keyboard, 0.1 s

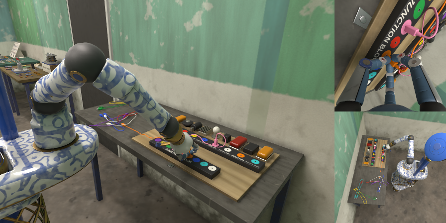R 94 496 787, 35 75 56, 46 -66 59, 6, tips 0 -8 144, 11 4 146, -12 5 145. Base. Camera 558, 0 37 93, 100 -1 0

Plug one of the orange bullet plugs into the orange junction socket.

> f2 x6 thumb 0 2 -2 index -4 -3 -4 middle 4 -3 -4
